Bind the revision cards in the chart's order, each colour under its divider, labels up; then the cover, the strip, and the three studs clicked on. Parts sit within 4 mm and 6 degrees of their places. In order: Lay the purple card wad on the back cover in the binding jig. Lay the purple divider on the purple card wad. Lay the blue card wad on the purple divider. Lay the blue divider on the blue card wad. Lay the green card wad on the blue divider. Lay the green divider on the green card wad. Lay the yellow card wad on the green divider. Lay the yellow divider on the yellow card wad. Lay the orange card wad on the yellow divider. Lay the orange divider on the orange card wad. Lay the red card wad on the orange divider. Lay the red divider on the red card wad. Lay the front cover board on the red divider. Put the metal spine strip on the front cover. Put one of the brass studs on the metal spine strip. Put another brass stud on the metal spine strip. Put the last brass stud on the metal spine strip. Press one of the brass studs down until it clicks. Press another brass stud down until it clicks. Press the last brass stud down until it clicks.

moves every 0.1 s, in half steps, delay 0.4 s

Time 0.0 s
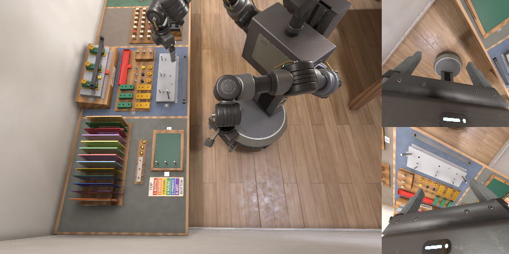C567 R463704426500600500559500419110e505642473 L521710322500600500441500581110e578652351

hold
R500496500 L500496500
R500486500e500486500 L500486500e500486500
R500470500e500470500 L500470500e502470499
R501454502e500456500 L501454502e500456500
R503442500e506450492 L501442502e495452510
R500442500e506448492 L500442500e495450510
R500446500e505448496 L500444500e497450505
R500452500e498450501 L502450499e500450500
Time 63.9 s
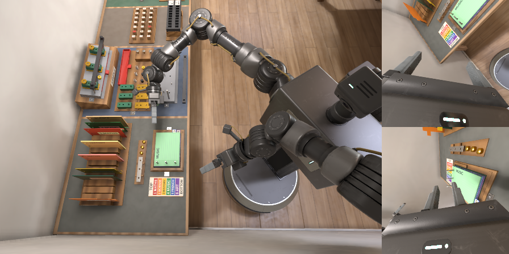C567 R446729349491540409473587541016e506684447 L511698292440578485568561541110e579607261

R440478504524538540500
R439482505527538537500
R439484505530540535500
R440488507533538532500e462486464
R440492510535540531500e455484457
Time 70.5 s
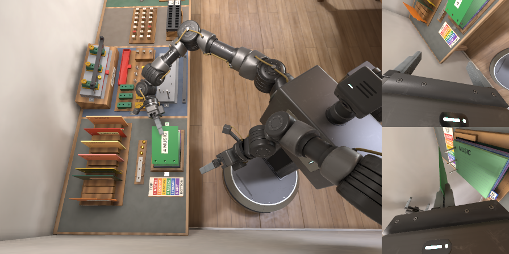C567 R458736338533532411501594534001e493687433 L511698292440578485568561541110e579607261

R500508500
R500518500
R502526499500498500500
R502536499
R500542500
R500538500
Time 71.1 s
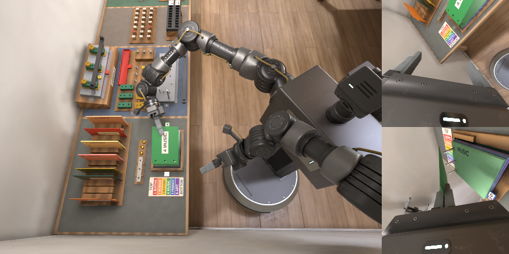C567 R458738338533532411501594534001e492687433 L511698292440578485568561541110e579607261

R500526500500500500540
R499512498501500502540
R500504500501502502540
R502500499500502500540
R501498502500500500540
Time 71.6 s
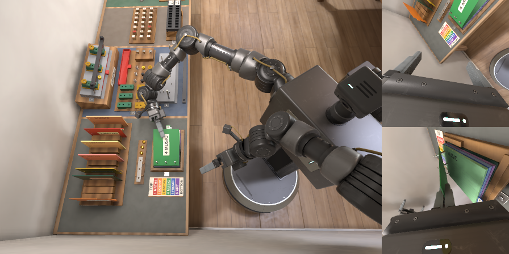C567 R458746338534532411501594534005e491691430 L511698292440578485568561541110e579607261

R500498500500500500527
hold
hold
R501500502
R501500510
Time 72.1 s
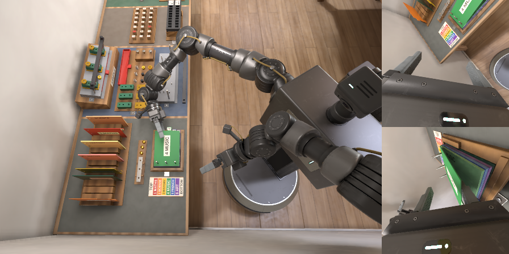C567 R458747338533532411500594534075e491691430 L511698292440578485568561541110e579607261

R501500523
R500500543
R501498560
R502496572
R499490572503502503460
R489466552509508513460
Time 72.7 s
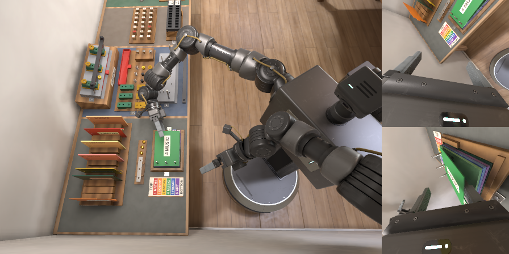C567 R458747340533532411500594534075e492691432 L511698292440578485568561541110e579607261

R477440525515518527460
R464430494521524537460
R454434477524528543500
R444442466525530544500
R438452461522532544500
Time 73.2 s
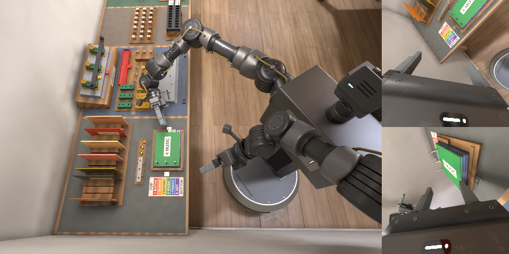C567 R457743355528537411497593537049e500685441 L511698292440578485568561541110e579607261

R434460460522532544500
R432464461523532546500
R431468462525532544500e474478472
R431474462527532543500e465476462
R429478463528532542500e456472448
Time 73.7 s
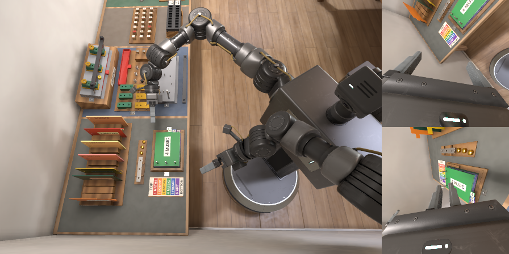C567 R446730350495555417479581555017e503681445 L511698292440578485568561541110e579607261

R430482465531532542500
R431486469531534539500
R433492471533534538500
R434498472533534538500
R435504474534534539500
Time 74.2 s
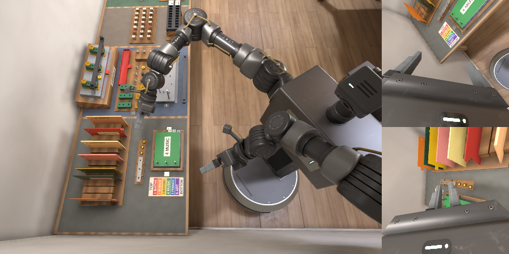C567 R428723340450561439471555578017e494675434 L511698292440578485568561541110e579607261

R435512477533534538500e448490384
R436520481533532538500e451498379
R442528484530530535500e462510382
R450534488526526528500
R462536493518520518500
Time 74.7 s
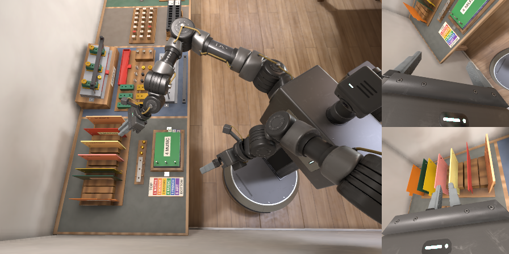C567 R412721334419552472482524596017e481671411 L511698292440578485568561541110e579607261

R475534495511512509500
R489522499
R496510501501502502500
hold
hold
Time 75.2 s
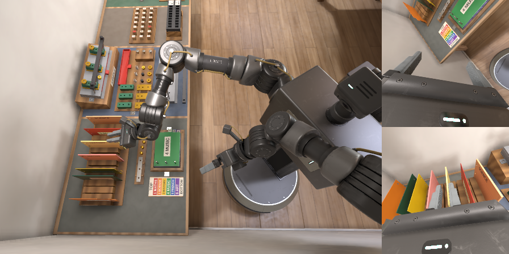C567 R400727330406535499500501600017e474675390 L511698292440578485568561541110e579607261

hold
R500512500
R501524502
R501546502
R502560499
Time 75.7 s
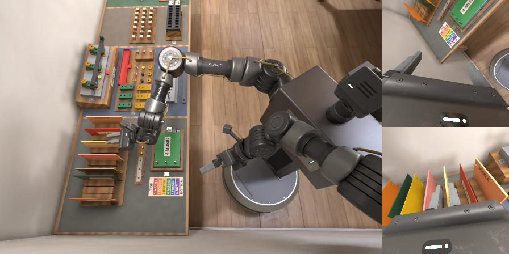C567 R399730330406534501501500600017e474676389 L511698292440578485568561541110e579607261

R502566499
R502560499
R500544500
R502530499500498500483
R500512500
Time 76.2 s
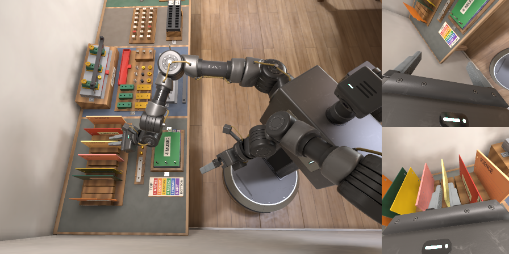C567 R399740330406534501501500600017e474680387 L511698292440578485568561541110e579607261

hold
hold
hold
hold
R500496500
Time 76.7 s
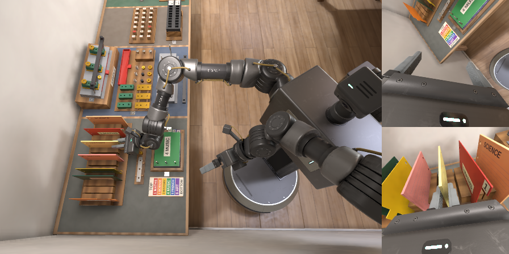C567 R399747330406534501501500600004e473683385 L511698292440578485568561541110e579607261

R503482500
R506462500
R510426499e500470518
R517394498e503460521
R526368499e504456520
R534362500497498500500e505454522
R544374499486488499500
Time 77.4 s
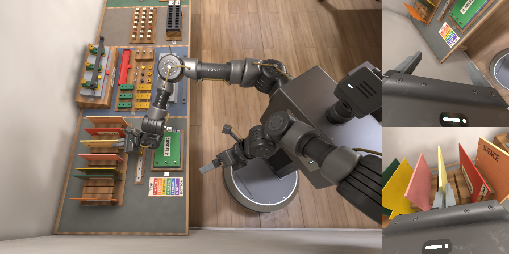C567 R399743330406534501501500600004e474680388 L511698292440578485568561541110e579607261

R552400500472478495500
R555434500461468491500
R552462500457464490500
R551482498454462487500
R550490497454460484500
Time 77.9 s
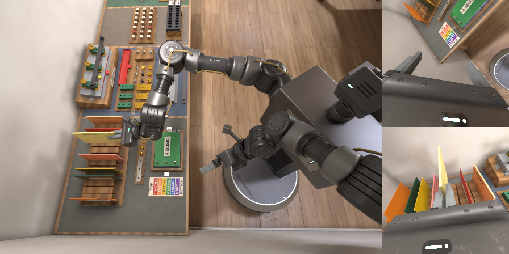C567 R407714330406535494496506600004e477670399 L511698292440578485568561541110e579607260

R550494497457460481500
R551498498459460477500
R551502501462460474500
R552508503464460470500
R551512504467460468500
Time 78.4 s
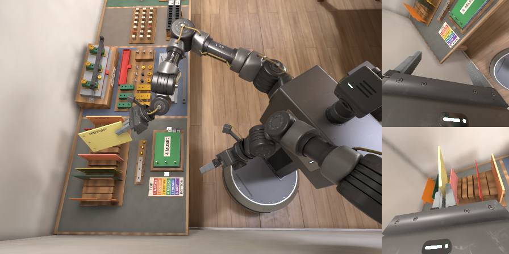C567 R419707330418536456471541587004e489676427 L511698292440578485568561541110e579607260

R554514504469460464500
R553518507473460463500
R555520508476460460500
R553526513482462458500
R554530514486462456500
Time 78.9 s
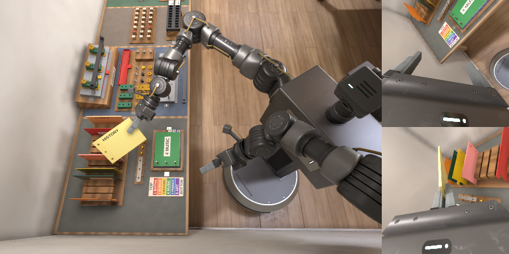C567 R431708330446534423461571559004e499681440 L511698292440578485568561541110e579607260

R554534514491462455500
R554538514495462454500
R554546514499460453500
R554558517503460455500e470502471
R546572516507466462500
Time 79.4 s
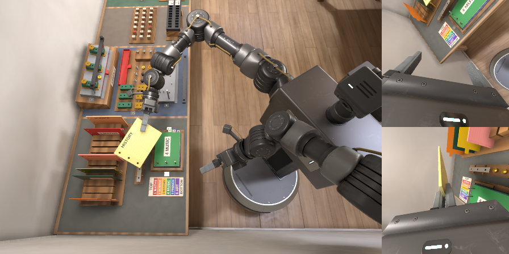C567 R444714333485532406474590535004e501683442 L511698292440578485568561541110e579607260

R537580516508470472500
R523572509507480484500
R512550505503490492500
R506526500
hold
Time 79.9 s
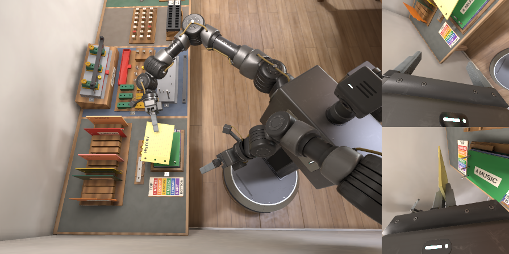C567 R456727337525532408498595532004e495685436 L511698292440578485568561541110e579607261

hold
R500498500
hold
hold
R500504500
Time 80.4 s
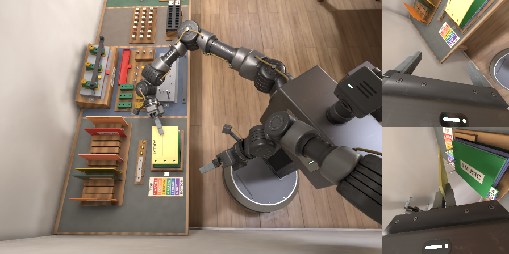C567 R458736338533532411501594534004e493686433 L511698292440578485568561541110e579607261

R502508499
R502518499
R502524499
R500534500
R500540500
R500536500
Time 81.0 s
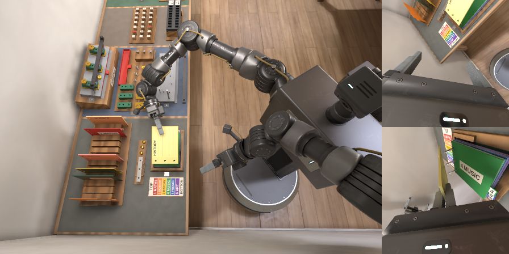C567 R458738338533532411501594534004e492687433 L511698292440578485568561541110e579607261

R500526500500500500540
R500512500502500499540
R500504500500500500540
R500498500501500502540
R500498500501500502540
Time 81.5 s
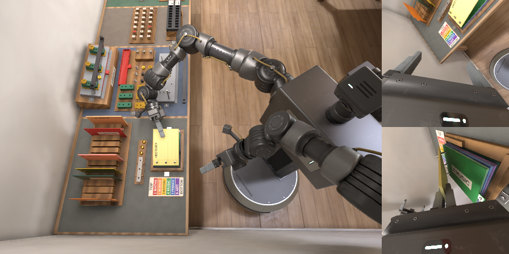C567 R458745338533532411501594534004e491690431 L511698292440578485568561541110e579607261

R500498500500500500532
hold
hold
R501500502
R502500509
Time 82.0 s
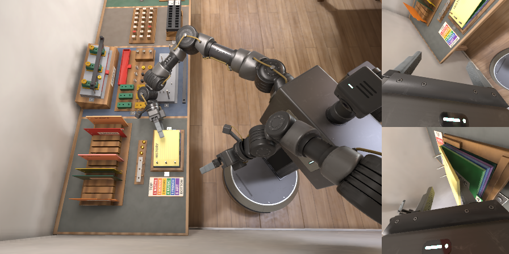C567 R458746338533532411500594534064e491690430 L511698292440578485568561541110e579607261

R501500520
R500498540
R499494557501500502500
R497480564504504507500
R492462552506510513460
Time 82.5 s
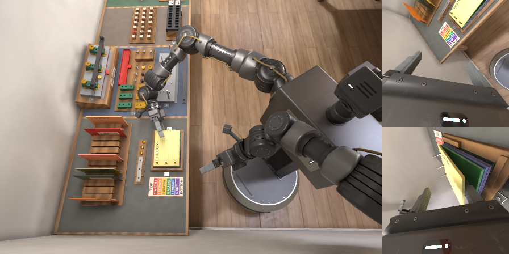C567 R458747339533532411501594534075e492690431 L511698292440578485568561541110e579607261

R479444518509518526460
R464436483513526536460
R451436458515530545460
R446444446515532545460
R442454439515530545470
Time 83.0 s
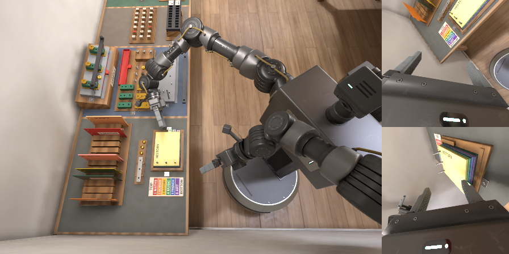C567 R456741351525537411495593537074e498686440 L511698292440578485568561541110e579607261

R440462436517532544500
R437468433519532544500e470478465
R437472433521532543500
R436474431524532543500
R437480433527534540500
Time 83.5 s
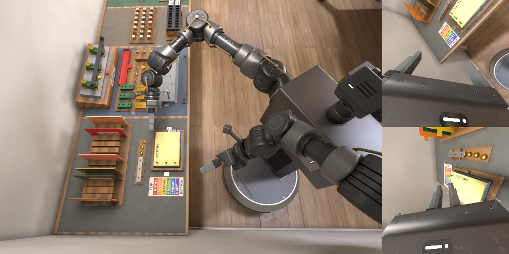C567 R443728339486551415474581553015e499681441 L511698292440578485568561541110e579607261

R437484433527534537500
R437486436530534535500
R435488437532534534500e439462373
R438492440534534534500e444460358
R438500443534536534500
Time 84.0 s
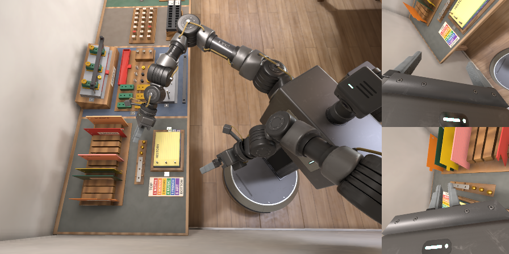C567 R428722323448555435467558575015e488676426 L511698292440578485568561541110e579607261

R437506446534536534500
R437514448533536532500
R437522451535534531500
R442532457532532525500
R450536466528528521500
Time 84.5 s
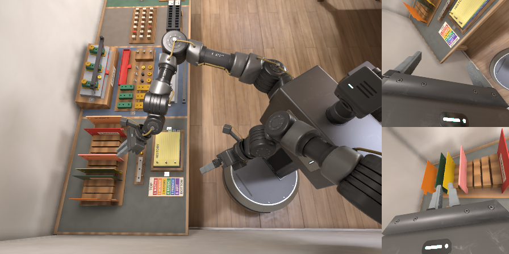C567 R414720310421550464477530593015e477669401 L511698292440578485568561541110e579607261

R465538480517520514500
R478534490509512508500
R489522499
hold
hold
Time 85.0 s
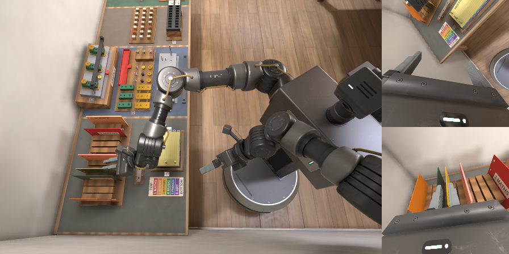C567 R400727299407535498499502600015e475675359 L511698292440578485568561541110e579607261

hold
hold
hold
R500514500
R500530500501500502500
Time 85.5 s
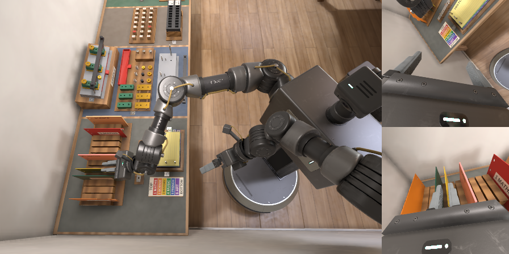C567 R399729299406534501501500600015e475677357 L511698292440578485568561541110e579607261

R500550500
R500556500e503524485
R500550500e501522486
R502534499500500500485
R502516499
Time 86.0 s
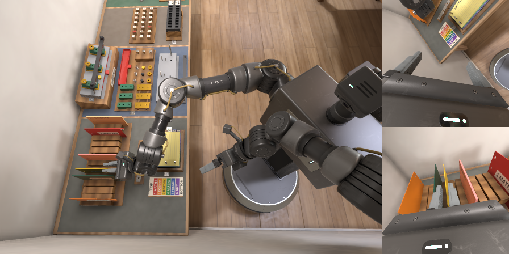C567 R399734299406534501501500600015e475679356 L511698292440578485568561541110e579607261

hold
hold
R501496502
R503482500
R503460500
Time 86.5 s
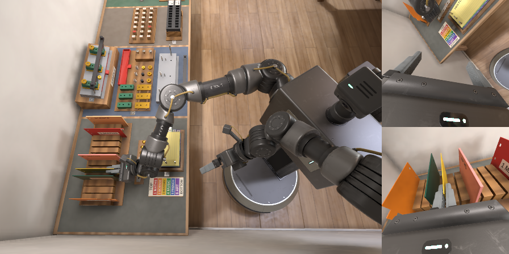C567 R399742299406534501501500600001e475683354 L511698292440578485568561541110e579607261

R510424499
R518392500
R526368499
R533362501497498500500e504428520
R545380506485488497500
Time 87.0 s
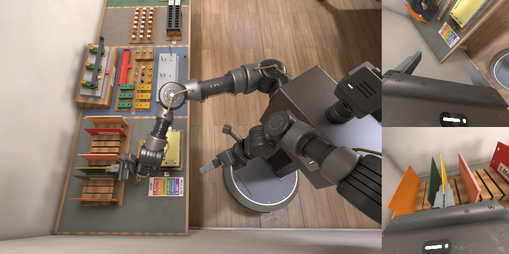C567 R399735299406534501501500600001e475679355 L511698292440578485568561541110e579607261

R554400514472476495500
R556434523461468491500
R552460527456464488500
R548484525456462485500
R548494522456460482500
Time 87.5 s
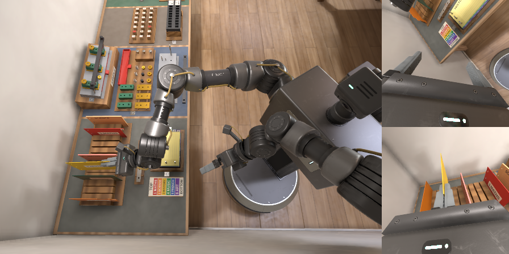C567 R408707300407535491494508599001e475665367 L511698292440578485568561541110e579607260

R549500521456460480500
R551502525458460476500
R549506529461460473500
R549510532464458470500
R546516535467460468500
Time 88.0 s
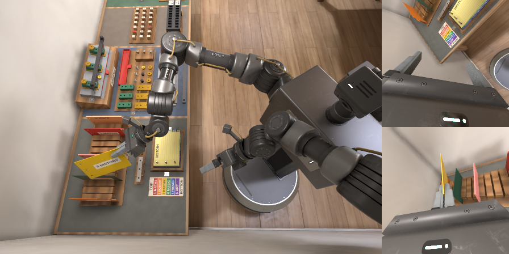C567 R420702306420536452469544584001e478669404 L511698292440578485568561541110e579607260

R547520536469460464500e545526577
R545526537473460463500e541516563
R546532542478460459500e533516548
R543538544482460458500
R543540547485460455500
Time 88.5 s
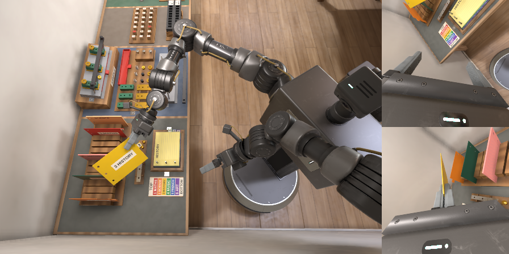C567 R431704313449534421462573556001e489678427 L511698292440578485568561541110e579607260

R543546550489460454500
R544550552495460454500
R546560553501460455500
R546568553505462456500
R540578550507466462500
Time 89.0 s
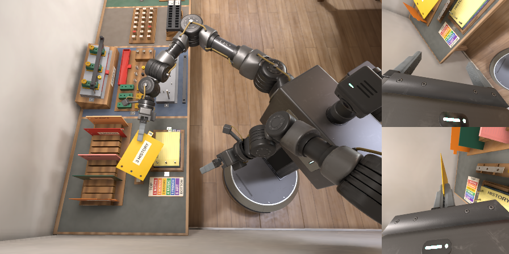C567 R441712323486532406475590535001e494681435 L511698292440578485568561541110e579606261

R534584542509470471500
R521570527507480484500
R512550514503490492500
R505526503
hold
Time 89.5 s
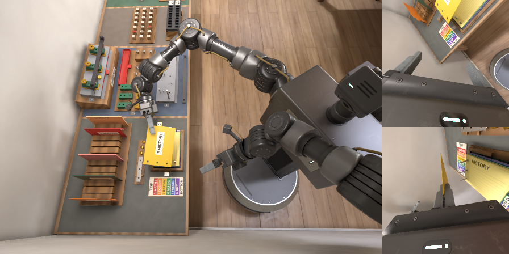C567 R451729336528532409498594533001e492685432 L511698292440578485568561541110e579607261

hold
hold
hold
hold
R500506500
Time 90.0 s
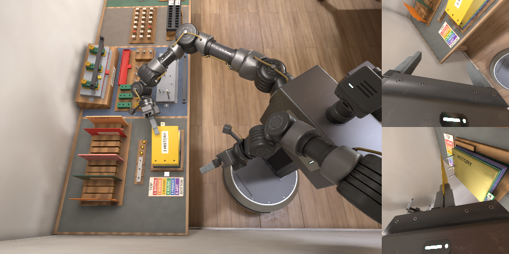C567 R453736338533532411500594534001e490687430 L511698292440578485568561541110e579607261

R500514500
R500528500
R502538499
R502540499502500499500
R500532500502500499540
R500518500500500500540
R501506502500500500540
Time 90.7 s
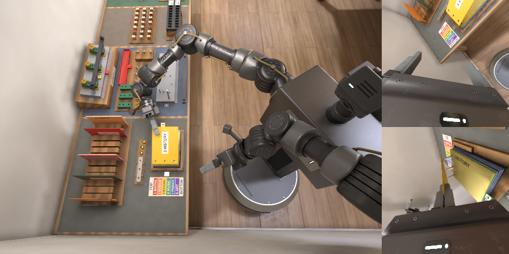C567 R453740338533532411500594534001e490689429 L511698292440578485568561541110e579607261

R503500500500500500540
R500498500500500500540
R500500500500500500530
hold
hold
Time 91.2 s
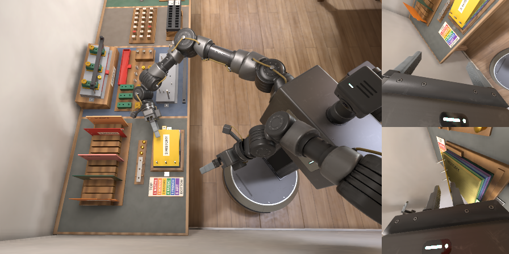C567 R453745338533532411501594535039e489691427 L511698292440578485568561541110e579607261

hold
R501498510
R501498523
R501498544
R500498561
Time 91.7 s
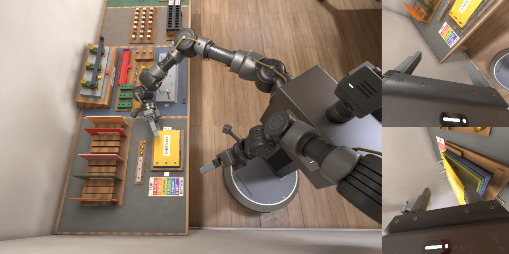C567 R453745338533532411501594535075e489691427 L511698292440578485568561541110e579607261

R499496572
R499490572501502504460
R487464553506510516460
R475440529512520529460
R461428504514528541460
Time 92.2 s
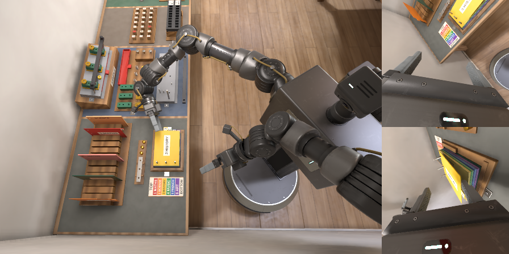C567 R453745349533532411501594535075e492689432 L511698292440578485568561541110e579607261

R454438492515530545471
R448450489516532547500
R443458491516532547500
R442464497519534547500
R443470499519534547500
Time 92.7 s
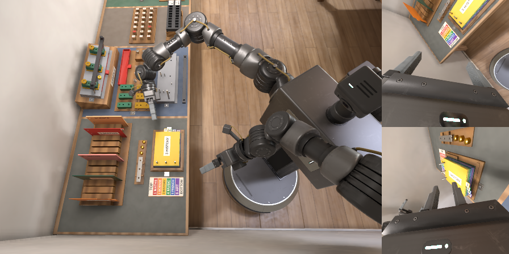C567 R446733355509545411485589543018e501683443 L511698292440578485568561541110e579607261

R446474502522534544500
R446476504524534543500
R444478509528534542500
R447482512531534539500
R445484513533536538500e476486476
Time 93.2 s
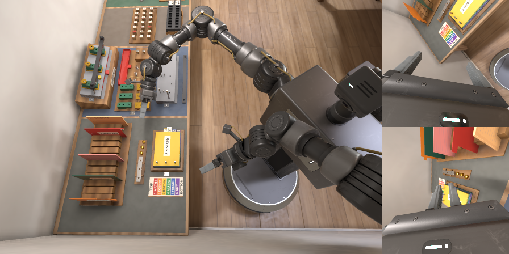C567 R433725354467554422468571563017e506681447 L511698292440578485568561541110e579607261

R445488513533536535500e467482468
R442496513534536534500
R441504514536536532500
R438512514536538532500
R437518512536538532500
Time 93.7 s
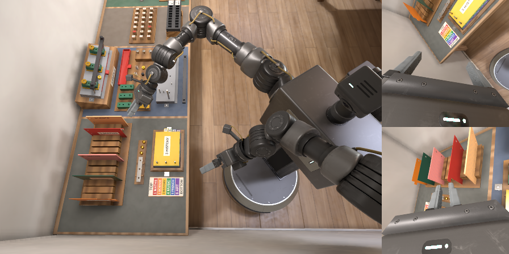C567 R421721357434554447470545584017e504680445 L511698292440578485568561541110e579606261

R441528511533534529500
R447536512529530525500
R458538510521520516500
R473532505512512508500
R487518503
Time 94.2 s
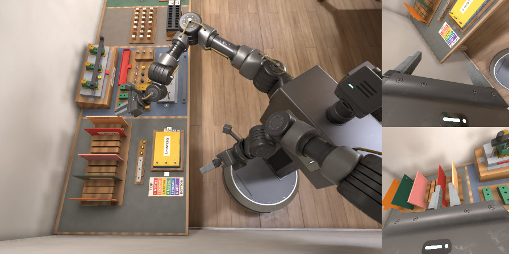C567 R405723360409541488491510599017e490677429 L511698292440578485568561541110e579607261

hold
hold
hold
hold
R500512500
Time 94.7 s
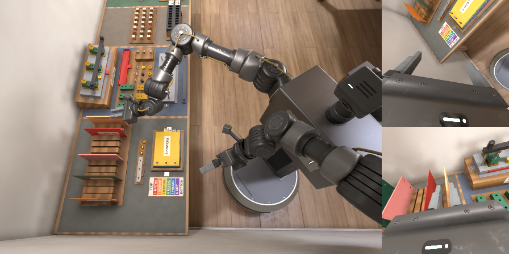C567 R399729361406535501501500600017e485680422 L511698292440578485568561541110e579607261

R500524500e496500493
R500546500
R500560500
R500568500
R500562500
R502546499
